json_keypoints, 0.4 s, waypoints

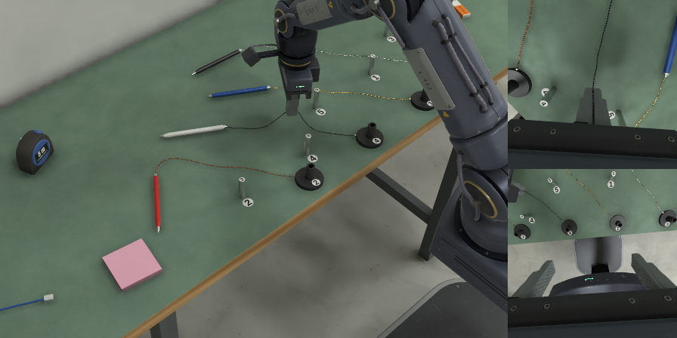R 376 29 275, 0 0 -100, 0 -100 0, 110. L 508 215 59, 0 0 -100, 83 -56 0, 1. Camera -206 965 1028, 49 -45 -74, -66 -75 2
{"right": {"points": [377.0, 29.4, 394.5, 376.5, 94.3, 274.5, 376.4, -35.7, 274.5]}, "left": {"points": [508.2, 214.7, 179.3, 516.6, 208.9, 59.3, 499.5, 220.5, 59.3]}}

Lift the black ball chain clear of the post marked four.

{"right": {"points": [376.8, 29.9, 394.0, 376.4, 94.9, 274.0, 376.3, -35.1, 274.0]}, "left": {"points": [514.8, 219.6, 133.3, 532.9, 207.4, 13.3, 496.6, 231.8, 13.3]}}
